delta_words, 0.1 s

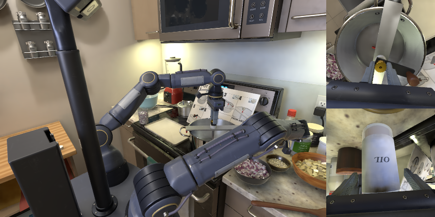R 515 487 796, 2 56 83, -100 0 2, 110. L 238 404 811, 0 100 0, -6 0 100, 26. Base. Camera 585, -2 37 93, 100 5 0

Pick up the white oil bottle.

R right 1 down 1 close 40 L up 1 tipaway 0 open 40 B500500500
